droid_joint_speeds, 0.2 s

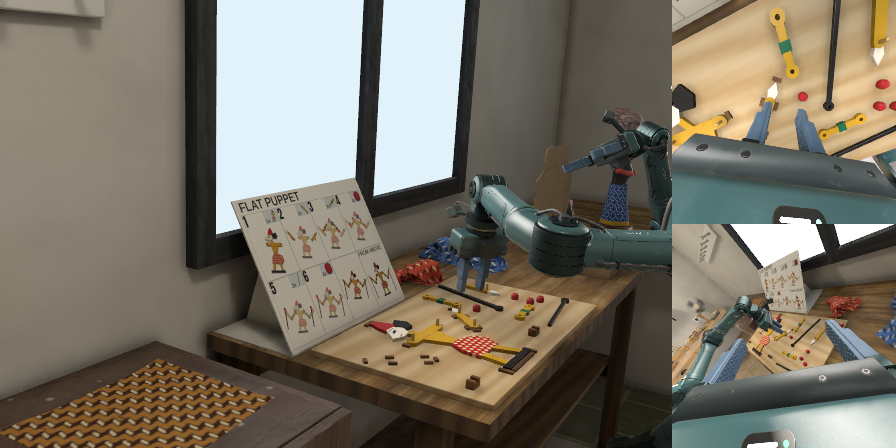R joints 30 63 25 141 -80 73 40, 348 -213 319, 68 67 -29, 55 -73 -40, 110. L joints 91 35 -84 94 -91 88 13, 510 121 81, 12 -12 -99, -71 -70 0, 34. Torso joints 244. Base. Camera 194 1544 514, 39 -89 -22, -91 -41 4

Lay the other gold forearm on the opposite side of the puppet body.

[-0.01, -0.01, 0.01, 0.01, -0.01, 0.00, 0.00, 0.00, 0.07, -0.61, -0.03, -0.33, -0.09, 0.02, 0.77, 0.69, 0.004, 0.000, 0.000, 0.00]
